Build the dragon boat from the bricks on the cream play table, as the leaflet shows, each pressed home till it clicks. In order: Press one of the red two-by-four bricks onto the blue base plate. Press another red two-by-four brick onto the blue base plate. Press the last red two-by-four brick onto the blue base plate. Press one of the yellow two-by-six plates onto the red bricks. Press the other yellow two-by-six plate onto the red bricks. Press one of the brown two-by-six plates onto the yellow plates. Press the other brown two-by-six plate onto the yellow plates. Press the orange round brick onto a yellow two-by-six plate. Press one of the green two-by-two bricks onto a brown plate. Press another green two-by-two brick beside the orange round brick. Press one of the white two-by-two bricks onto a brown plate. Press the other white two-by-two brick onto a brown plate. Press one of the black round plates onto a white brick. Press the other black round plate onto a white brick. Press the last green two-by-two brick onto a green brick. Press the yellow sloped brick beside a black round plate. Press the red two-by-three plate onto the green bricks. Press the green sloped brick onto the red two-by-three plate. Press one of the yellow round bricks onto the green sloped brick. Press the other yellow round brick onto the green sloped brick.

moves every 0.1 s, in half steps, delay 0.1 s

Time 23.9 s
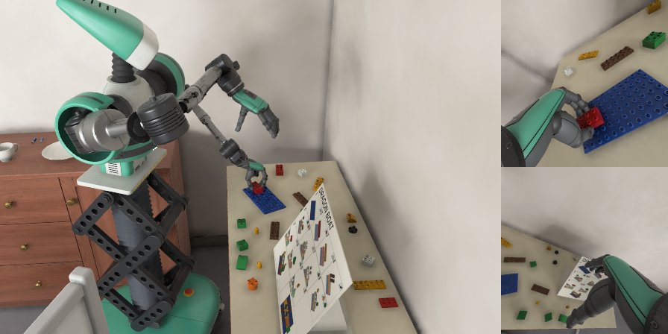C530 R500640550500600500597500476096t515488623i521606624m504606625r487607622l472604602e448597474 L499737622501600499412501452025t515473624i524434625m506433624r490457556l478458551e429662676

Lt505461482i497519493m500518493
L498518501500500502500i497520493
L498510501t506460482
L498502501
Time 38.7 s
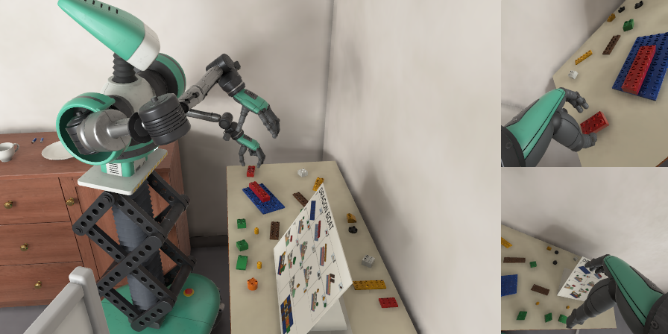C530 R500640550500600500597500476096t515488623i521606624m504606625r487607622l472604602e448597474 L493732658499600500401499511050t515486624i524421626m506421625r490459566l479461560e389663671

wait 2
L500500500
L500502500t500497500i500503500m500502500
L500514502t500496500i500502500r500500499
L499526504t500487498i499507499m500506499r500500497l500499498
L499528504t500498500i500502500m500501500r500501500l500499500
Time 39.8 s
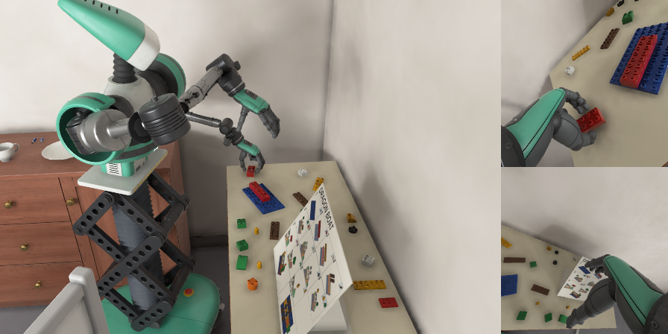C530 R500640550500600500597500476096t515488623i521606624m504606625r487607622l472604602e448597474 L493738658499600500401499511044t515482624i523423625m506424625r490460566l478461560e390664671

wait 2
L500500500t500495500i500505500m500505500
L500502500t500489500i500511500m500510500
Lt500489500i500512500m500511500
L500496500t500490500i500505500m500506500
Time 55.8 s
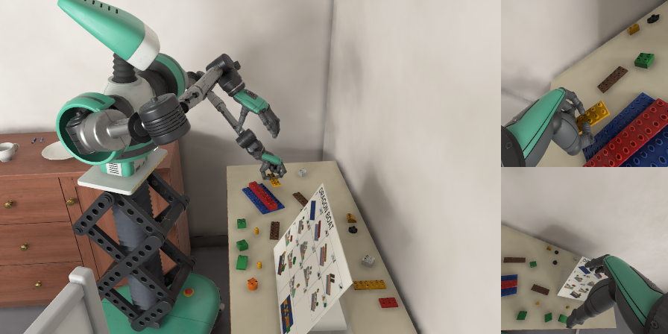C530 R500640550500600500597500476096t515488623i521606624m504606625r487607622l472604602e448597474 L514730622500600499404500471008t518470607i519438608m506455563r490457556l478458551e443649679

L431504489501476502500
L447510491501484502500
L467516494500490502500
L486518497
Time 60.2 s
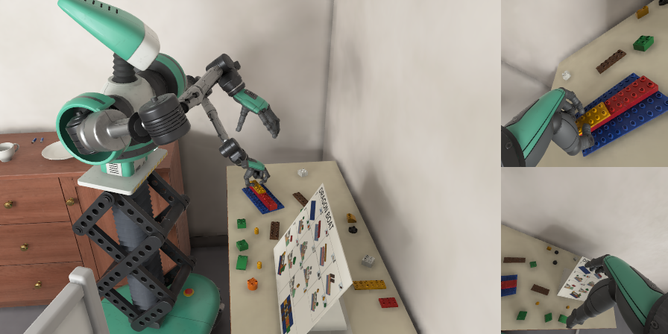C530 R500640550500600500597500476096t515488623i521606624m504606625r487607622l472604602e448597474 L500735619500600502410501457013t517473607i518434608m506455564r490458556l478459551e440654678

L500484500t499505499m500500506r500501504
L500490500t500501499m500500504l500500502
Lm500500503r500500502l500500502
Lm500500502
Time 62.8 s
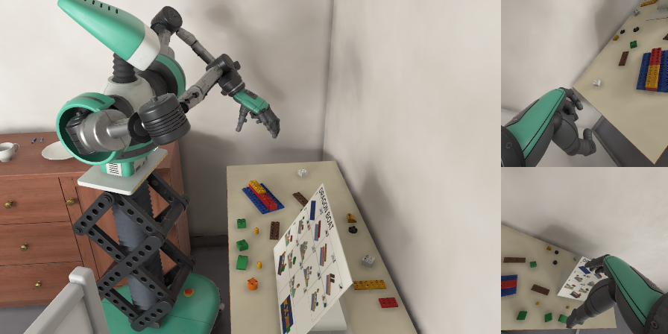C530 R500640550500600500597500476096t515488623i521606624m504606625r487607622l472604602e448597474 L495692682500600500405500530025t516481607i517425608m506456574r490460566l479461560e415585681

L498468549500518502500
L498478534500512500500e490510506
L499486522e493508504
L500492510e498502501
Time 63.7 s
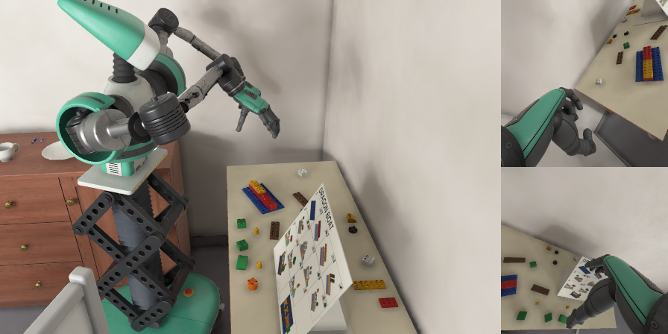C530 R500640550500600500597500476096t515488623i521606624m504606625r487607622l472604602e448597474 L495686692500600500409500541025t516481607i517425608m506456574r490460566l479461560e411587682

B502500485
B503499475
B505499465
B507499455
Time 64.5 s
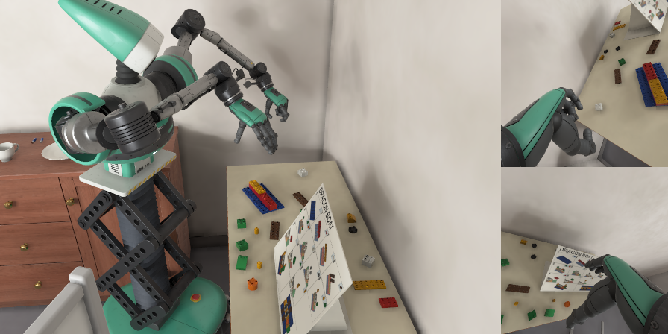C530 R498640521500600500588500452096t515488623i521606624m504606625r487607622l472604602e428597461 L528686661500600500422500563025t516481607i517425608m506456574r490460566l479461560e444587672

B511497424
B511498421
B511497420
B512497421
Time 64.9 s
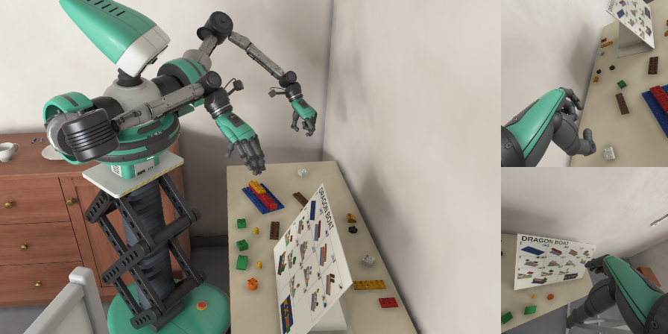C530 R490640499500600501576500435096t515488623i521606624m504606625r487607622l472604602e413597455 L549686629500600500437500577025t516481607i517425608m506456574r490460566l479461560e465587659

B512498424
B510498427
B509497432
B509498438
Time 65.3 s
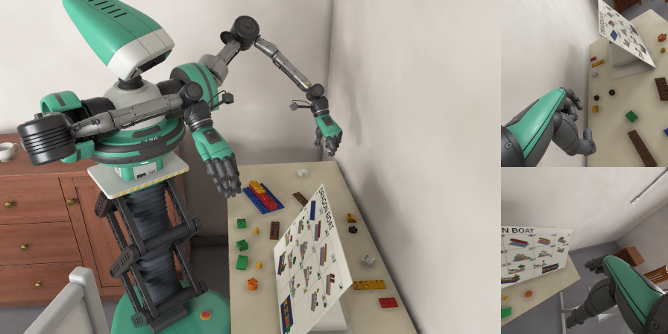C530 R477640476500600501560501420096t515488623i521606624m504606625r487607622l472604602e391597451 L563686589500600500456499590025t516481607i517425608m506456574r490460566l479461560e490587638

B508498446
B507498454
B506499463
B504500473
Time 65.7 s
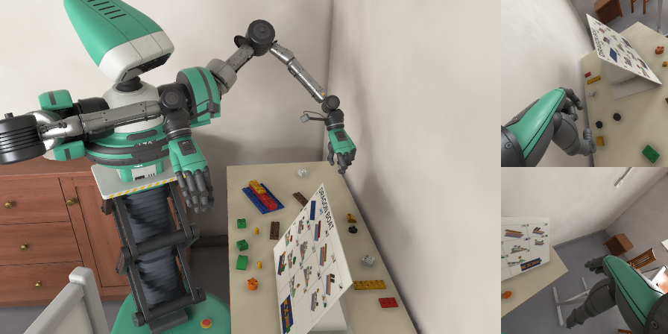C530 R464640462500600501545501411096t515488623i521606624m504606625r487607622l472604602e372597452 L568686559500600501472499596025t516481607i517425608m506456574r490460566l479461560e505587616

B502500484
B501500493
hold
hold
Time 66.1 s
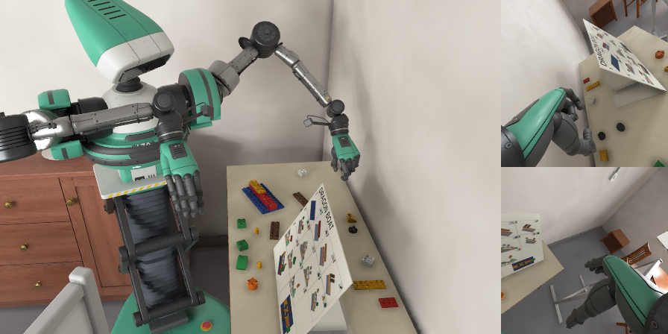C530 R461640460500600501542500409096t515488623i521606624m504606625r487607622l472604602e370597452 L568686554500600500475500597025t516481607i517425608m506456574r490460566l479461560e508587612

hold
hold
R500504500 L500504500
R500514500e502518496 L500514500e503504488
R500528500e504534492 L500526500e503510478
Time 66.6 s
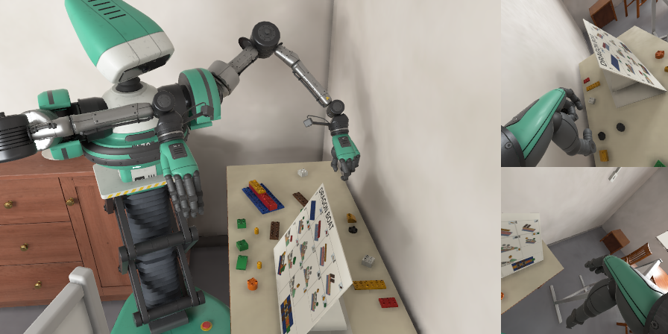C530 R461640460500600500542500409096t515488623i521606624m504606625r487607622l472604602e370597452 L568686554500600500475500597025t516481607i517425608m506456574r490460566l479461560e508587612

R500540497e506548488 L499538498e502522476
R502546496e505552486 L500544497e503532480
R500554497501500502500e506554485 L502552499501500502500e506538481
R500550500e506552485 L500550500e504538482
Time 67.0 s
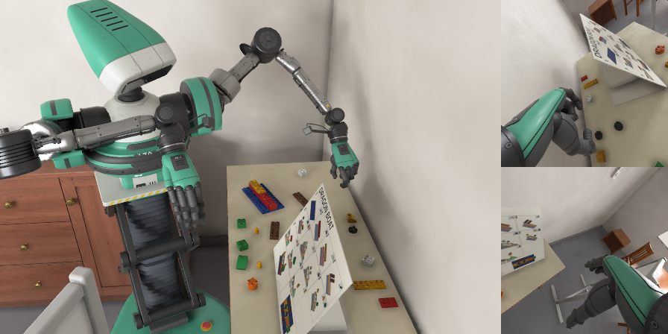C530 R461649459500600501543501410096t515488623i521606624m504606625r487607622l472604602e371606450 L568694554500600501474499597025t516481607i517425608m506456574r490460566l479461560e509592608

R500544500e505550486 L498544501500500500500e501534484
R500540500e505546486 L500538500e499532486
R498536501502500499500e505544486 L500536500e499532486
R500538500e506546485 L500538500e498534484
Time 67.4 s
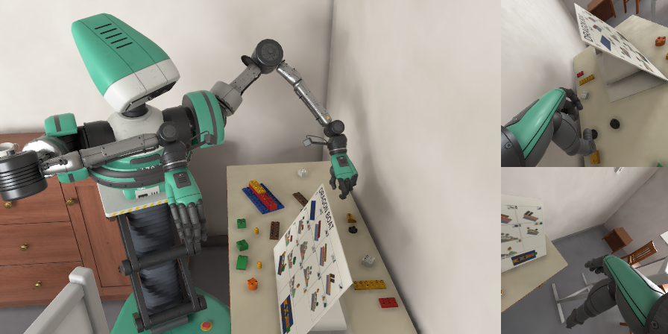C530 R461660459500600501543501410096t515488623i521606624m504606625r487607622l472604602e372617447 L568705554499600501474499597025t516481607i517425608m506456574r490460566l479461560e510600604

R500542500e509550486 L500542500e500536483
R500542500e509550486 L499542498e500536483
R500538500e509546486 L500538500e498534484
R500538500e509546486 L500538500e498534484
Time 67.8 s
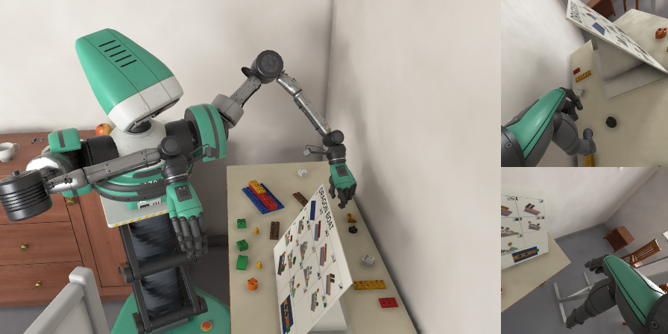C530 R461670459500600502543502410096t515488623i521606624m504606625r487607622l472604602e374631443 L568715554499600501474499597025t516481607i517425608m506456574r490460566l479461560e509609599

R498536501e511546484 L498538501e497534482
R500538503e511548484 L500538500e497536480
R500536503e514548485 L500534500e496534478
R498524501498500501500e512544486 L500526500e490528477
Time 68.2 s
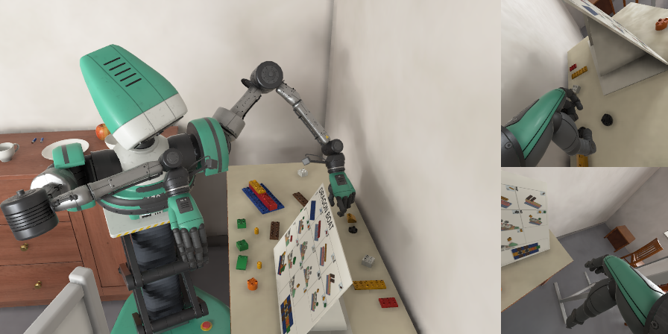C530 R461679460500600502543502410096t515488623i521606624m504606625r487607622l472604602e376641440 L568724554499600501474499597025t516481607i517425608m506456574r490460566l479461560e509617595

R498510501497500500500e508528491 L500512500499500498500e491516482
R500500503 Le497504490
hold
hold
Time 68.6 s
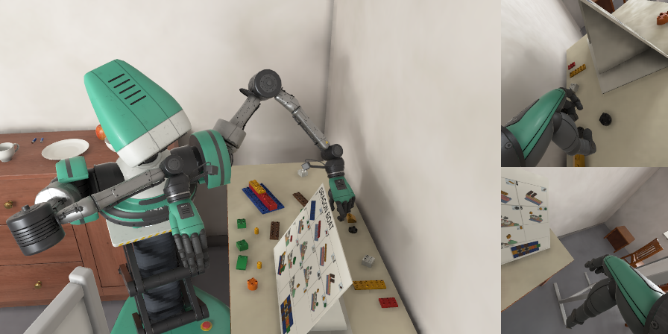C530 R461680459500600500543500410096t515488623i521606624m504606625r487607622l472604602e378645438 L568726553500600501474499597025t516481607i517425608m506456574r490460566l479461560e507619592

hold
hold
R499502498 L506506485
L514510469500502500500
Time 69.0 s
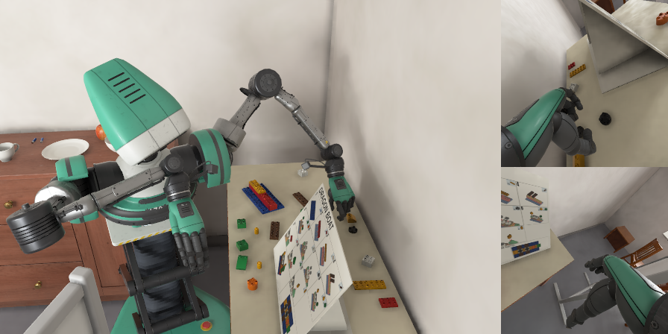C530 R461680460500600500543500410096t515488623i521606624m504606625r487607622l472604602e378644439 L568726554500600501474499597025t516481607i517425608m506456574r490460566l479461560e508619593

L526516451500506500500
L534522435500508497500
L537526420500510497500
L537524410500510497500
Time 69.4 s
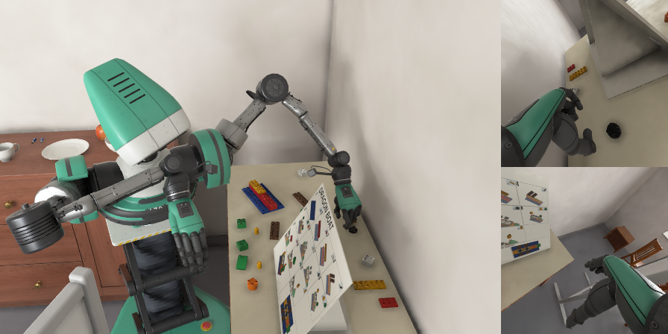C530 R461680460500600500543500410096t515488623i521606624m504606625r487607622l472604602e377644439 L573729543500600501478499598025t516481607i517425608m506456574r490460566l479461560e515623588

L535522404500510497500
L530520400499510496500
L523516398499510496500
L516510395499510496500
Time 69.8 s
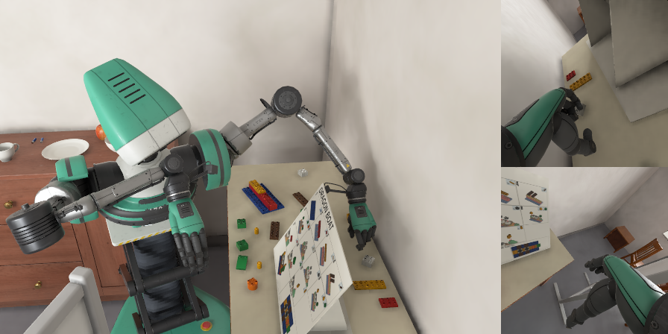C530 R461680460500600500543500409096t515488623i521606624m504606625r487607622l472604602e377644439 L581735523502600501486499599025t516481607i517425608m506456574r490460566l479461560e526631578

L512506396500512497500
L510506403500510497500
L506508418498508497500
L504508435498506497500
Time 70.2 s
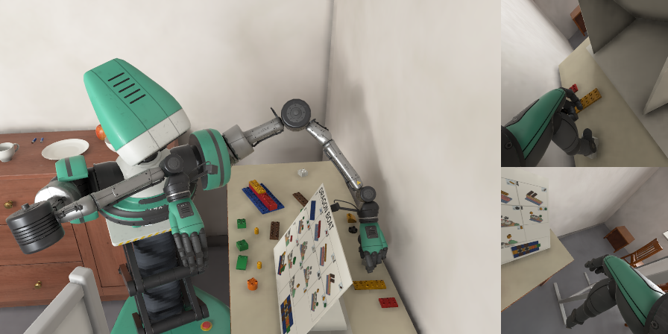C530 R461680460500600500543500409096t515488623i521606624m504606625r487607622l472604602e377644439 L584737499503600501494499600025t516481607i517425608m506456574r490460566l479461560e533638563

L502512456
L501514474499502498500
hold
hold
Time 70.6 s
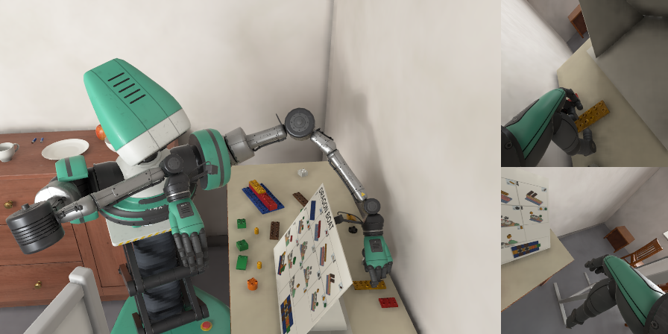C530 R461680460500600500543500410096t515488623i521606624m504606625r487607622l472604602e377644439 L585739491504600501496499600025t516481607i517425608m506456574r490460566l479461560e535641559

L500500500
hold
hold
hold
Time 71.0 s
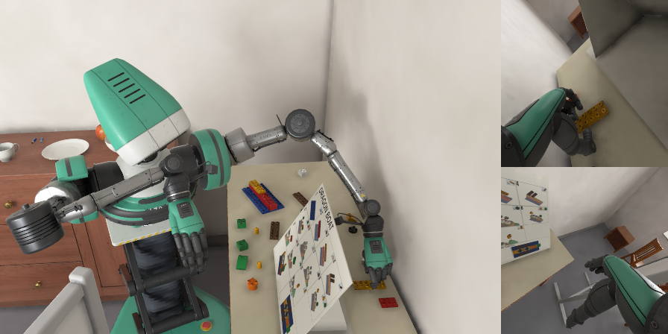C530 R461680460500600500543500410096t515488623i521606624m504606625r487607622l472604602e377644439 L585740490505600501496500600025t516481607i517425608m506456574r490460566l479461560e535641559

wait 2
L499496498
hold
L499498498
hold
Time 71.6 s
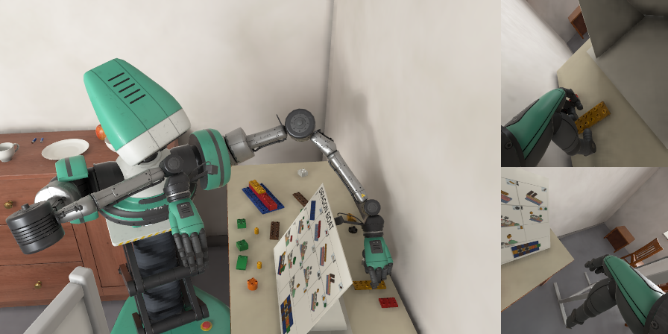C530 R461680460500600500543500410096t515488623i521606624m504606625r487607622l472604602e377644439 L585739490505600500496500600025t516481607i517425608m506456574r490460566l479461560e535641559

hold
L499510496t500498500i500503500
L500518490t501495500i501505500
L500520493i501505500
L500516497i500505500
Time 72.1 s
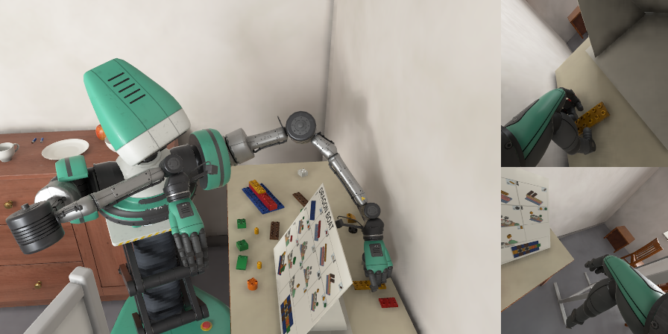C530 R461680460500600500543500409096t515488623i521606624m504606625r487607622l472604602e377645439 L585742489505600501496500600020t517478607i517429608m506456574r490460566l479461560e536642558

Li500505500
L500502500t500498500i500505500
Lt500497500i501505500
Lt499500499i500501499
Lt500497498i501503498m500500499r500500499l500500499
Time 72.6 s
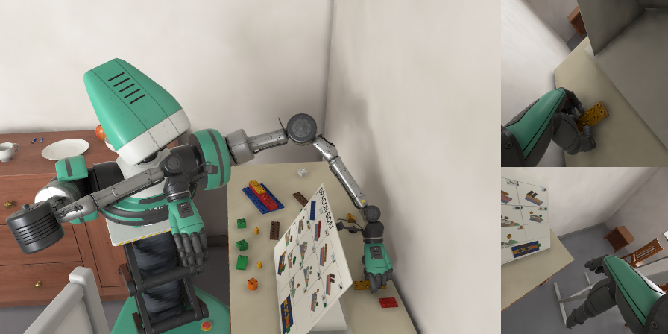C530 R461680460500600500543500410096t515488623i521606624m504606625r487607622l472604602e377644439 L585744489505600500496500600016t517476607i517434609m506456574r490460566l479461560e536644557

Lt500495497i501505497m500500497r500500497l500500497
Lt501494498i501506498l501500497
Lm500500497r500500497
Lt500496499i500505499m500500497r500500497l501499497
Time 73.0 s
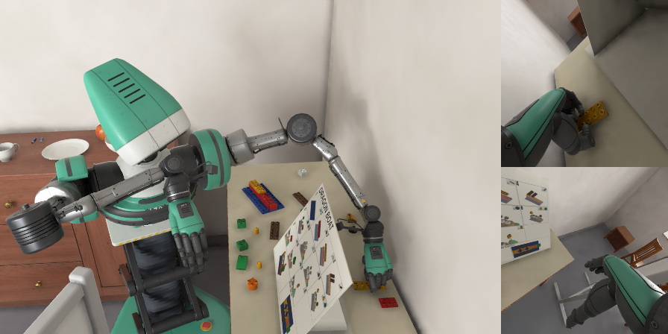C530 R461680460500600500543500410096t515488623i521606624m504606625r487607622l472604602e377645439 L585744489505600501496500600010t517472605i518439606m506457571r490460563l479461557e536644557

Lt500497500i500503500m500500497
Lt500498500m500500497r500500497l500500498
Lm500500497r500499498l500499498
hold
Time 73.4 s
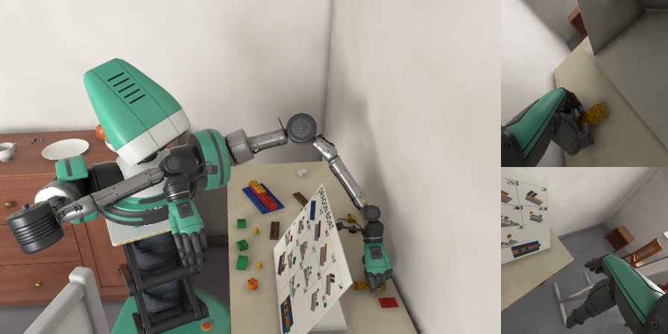C530 R461680460500600500543500410096t515488623i521606624m504606625r487607622l472604602e377645439 L585743489505600500496500600008t517471606i518438607m506456567r490460560l479460554e536644557

Lm500499499l500499499
L498498501t501498499r499499499
L500486503i501504498m500499499
L499472508t500500499i500502499r500499499
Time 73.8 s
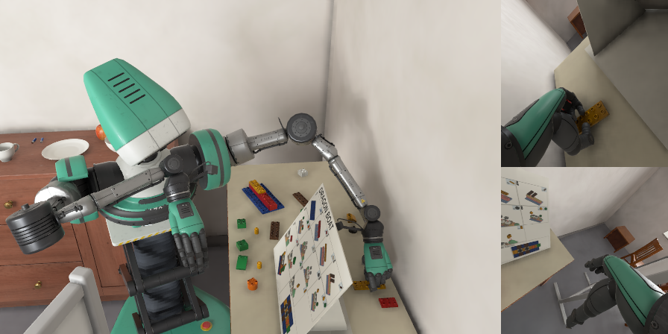C530 R461681460500600500543500410096t515488623i521606624m504606625r487607622l472604602e377645439 L585743489505600501496500600009t517471606i518439607m506456566r490459558l479459553e536644557

L498460527500496500500r500499500
L499456548501494502500m500501501l500500501
L497464572500494503500t500499499i501503499
L496480591500492503500t500498499
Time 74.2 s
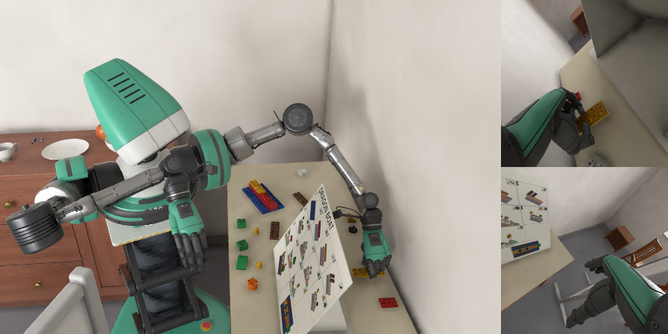C530 R461680460500600501543500410096t515488623i521606624m504606625r487607622l472604602e377645439 L585735496504600501494500600009t517471606i518439607m506456565r490458558l478459553e533637562

L494490599500490503500t500497499i501504499m500499499r500500499l500500499
L493494600501490502500i500504498m500499498r500500498
L488496601502492503500t500497498i501506497m500499498r500499498l500499498
L487496602502492503500t500497498m500500498
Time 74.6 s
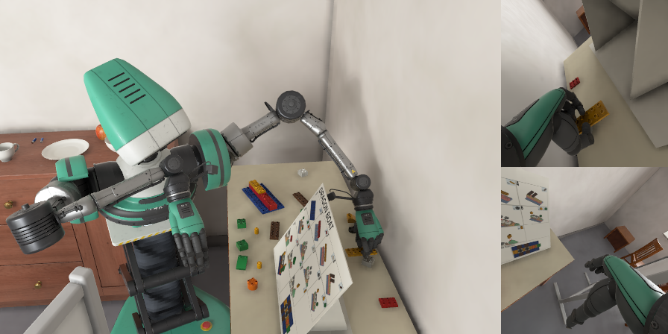C530 R461680460500600501543500410096t515488623i521606624m504606625r487607622l472604602e377645439 L583733520503600500486500599008t518470606i518438608m506455564r490458557l478459552e526631578

L482494599500490503500t500495498i501508497
L474492595500490503500r500500499
L464492589502492503500
L463492580502492503500
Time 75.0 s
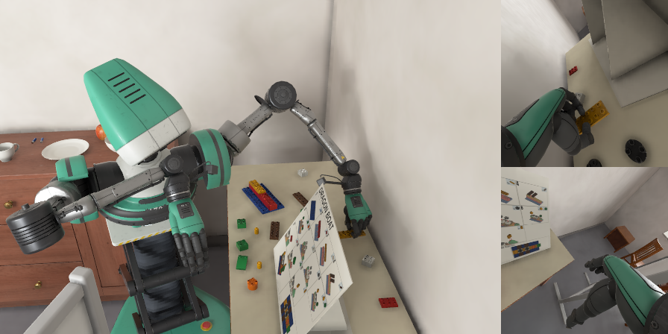C530 R461680460500600501543500410096t515488623i521606624m504606625r487607622l472604602e377645439 L577731540501600500479500598008t518470607i518439608m506455563r490457556l478458551e518626588

L466492565500494503500
L470494550500496503500
L478496534501498502500
L486496521
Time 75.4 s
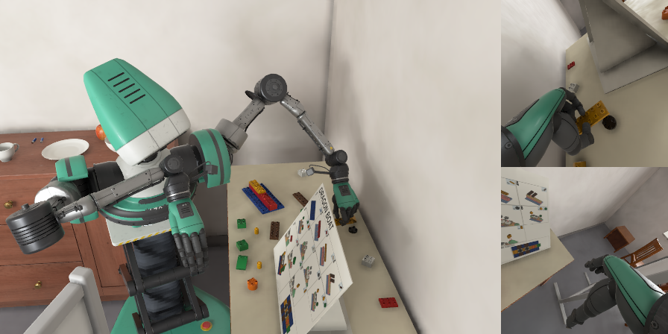C530 R461680460500600500543500410096t515488623i521606624m504606625r487607622l472604602e377645439 L571730551500600500476500597008t518470607i518439608m506455563r490457556l478458551e512623592

L493496510
hold
hold
hold
R500496500 L500496500
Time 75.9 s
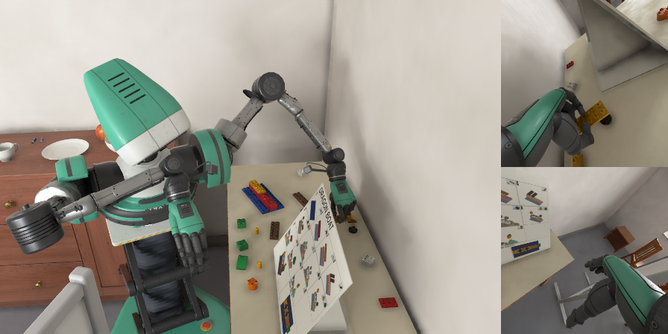C530 R461680460500600500543500410096t515488623i521606624m504606625r487607622l472604602e377645439 L570730553500600500476500597008t518470607i518439608m506455563r490457556l478458551e510622593

R498484501e496484505 L500486500e501486502
R498470504e493466510 L500472500e504470505
R498458504499500498500e489452516 L500460503499500498500e504458509
R497452502e489448516 L500452503e503452508
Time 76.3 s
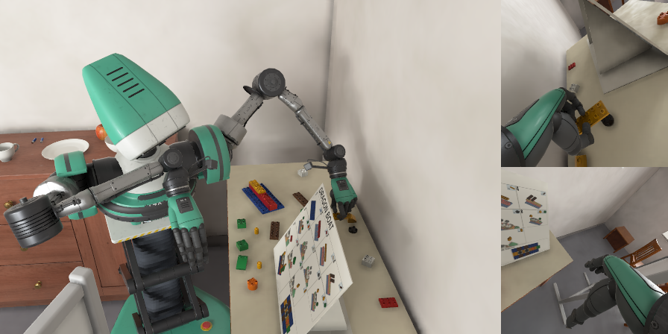C530 R461676460500600500543500410096t515488623i521606624m504606625r487607622l472604602e377641440 L570725553500600500476500597008t518470607i518439608m506455563r490457556l478458551e510619593

R498444501e490444517 L500444500e499448506
R500452500500500500500e492448516 L500450500e501452504
R499460498e492454513 L500458500e502458506
R499460498e492458513 L500462500e503460508
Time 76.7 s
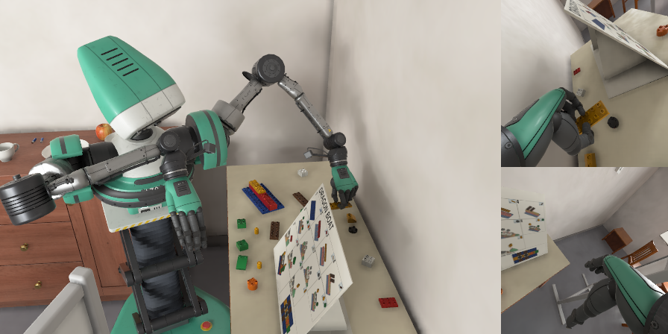C530 R461665461500600500543500410096t515488623i521606624m504606625r487607622l472604602e375629444 L570714553500600500476500597008t518470607i518439608m506455563r490457556l478458551e510608595

R500460500e492456513 L500460500e503458508
R500460500e494454515 L500458500e503458508
R500460500e492454513 L500460500e502460506
R500464500e494458512 L500464500e504462505
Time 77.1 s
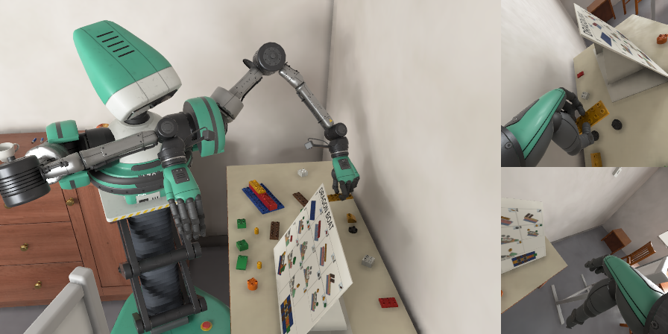C530 R461655460501600500543499409096t515488623i521606624m504606625r487607622l472604602e373619447 L570705553500600500476500597008t518470607i518439608m506455563r490457556l478458551e511599596

R500464500e494458512 L499462498e504460505
R500460500e494456512 L500458500e502458506
R499460498e496456511 L500458500e502458506
R499462498e496456511 L500460500e502460503
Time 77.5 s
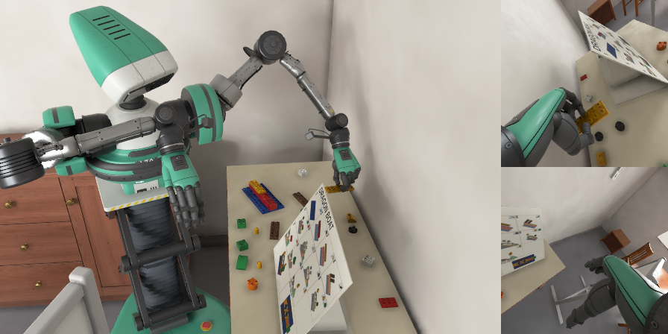C530 R461647460500600500543500410096t515488623i521606624m504606625r487607622l472604602e371609449 L570697553500600500476500597008t518470607i518439608m506455563r490457556l478458551e512590598

R500464497500500500500e496460511 L500464500e504462502
R502472499e496464508 L499472498e507466502
R502484499e499474506 L499482498e507476502
R500496500501500502500 Lt499495497i502508496e504490499
